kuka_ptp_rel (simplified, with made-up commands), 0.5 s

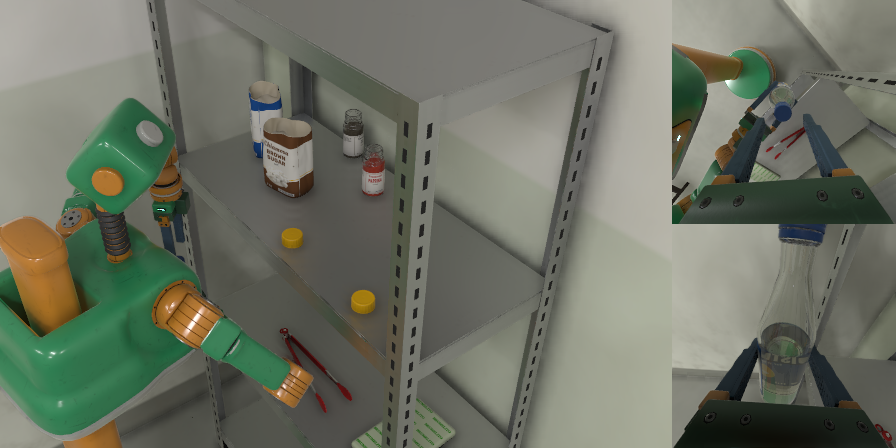R joints 34 33 -94 117 -9 -16 -137, 238 130 755, 19 93 -31, 98 -20 1, 64. L joints 109 43 -70 131 -57 105 -137, 239 124 927, 1 1 -100, 79 62 1, 56. Torso joints 673. Camera -415 -979 1908, 58 56 -60, 69 -72 -1

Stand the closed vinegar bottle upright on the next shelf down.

R: PTP_REL {A1 -0.67, A2 -0.05, A3 0.53, A4 -0.38, A5 0.82, A6 0.36, A7 -1.28}
R: GRIP(53.8)
L: PTP_REL {A1 -0.41, A2 -0.01, A3 -0.06, A4 0.11, A5 -0.44, A6 -0.06, A7 -0.03}
